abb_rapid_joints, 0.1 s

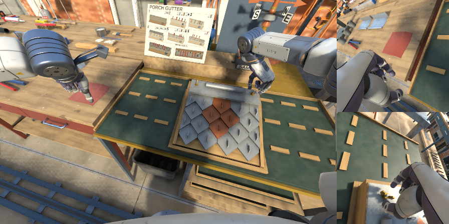R joints 103 40 -118 59 -90 110 -31, 585 -449 149, 0 0 -100, -71 -70 0, 18, tips 17 24 124, 15 72 125, 7 43 74, -10 40 66, -21 39 59. L joints 123 54 -114 123 -109 86 -82, 512 250 229, 0 0 -100, -87 -50 0, 18, tips 15 -24 124, 15 -70 125, 6 -43 74, -10 -40 66, -22 -39 60. Torso joints 730. Base. Camera 129 -5 558, 65 -5 -76, -8 -100 0
T_ROB_R: MoveAbsJ [102.7,39.6,-118.1,58.8,-89.6,110.5,-31.2], vmax, fine, tool0;
T_ROB_R: g_MoveTo 18.3;
T_ROB_R: Set_thumb [17.2,24.1,124.0];
T_ROB_R: Set_index [15.1,71.6,125.4];
T_ROB_R: Set_middle [6.5,43.1,74.1];
T_ROB_R: Set_ring [-9.7,40.2,65.9];
T_ROB_R: Set_little [-21.4,39.0,59.4];
T_ROB_L: MoveAbsJ [122.8,53.6,-114.4,122.8,-109.4,86.1,-82.3], vmax, fine, tool0;
T_ROB_L: g_MoveTo 17.5;
T_ROB_L: Set_thumb [14.8,-24.0,124.4];
T_ROB_L: Set_index [15.0,-70.1,125.1];
T_ROB_L: Set_middle [5.9,-43.0,74.4];
T_ROB_L: Set_ring [-9.9,-40.3,65.8];
T_ROB_L: Set_little [-21.6,-38.7,59.7];
Set_torso [730.3];
Set_base [0.0,0.0,0.0];

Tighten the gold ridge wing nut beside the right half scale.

T_ROB_R: MoveAbsJ [108.2,45.9,-121.9,76.0,-99.8,100.9,-46.8], vmax, fine, tool0;
T_ROB_R: g_MoveTo 20.0;
T_ROB_R: Set_thumb [14.8,22.0,124.0];
T_ROB_R: Set_index [15.4,71.2,125.4];
T_ROB_R: Set_middle [6.5,43.5,73.5];
T_ROB_R: Set_little [-20.8,39.1,59.0];
T_ROB_L: MoveAbsJ [122.9,53.6,-114.3,122.9,-109.3,86.2,-82.3], vmax, fine, tool0;
T_ROB_L: g_MoveTo 17.0;
T_ROB_L: Set_thumb [14.7,-24.0,124.4];
T_ROB_L: Set_index [14.8,-69.8,125.1];
T_ROB_L: Set_middle [5.7,-43.2,74.7];
T_ROB_L: Set_ring [-10.0,-40.2,65.5];
T_ROB_L: Set_little [-21.4,-38.7,59.7];
